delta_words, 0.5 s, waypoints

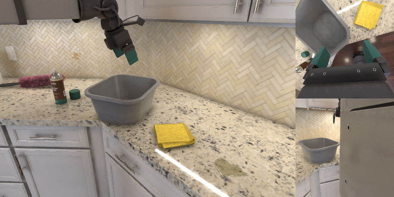R -84 153 724, 29 91 29, 57 8 -82, 94. Camera 1413, 0 42 91, 100 0 0

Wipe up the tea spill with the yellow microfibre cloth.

R right 195 up 2 near 39 tipnear 3 cw 2 tipright 4
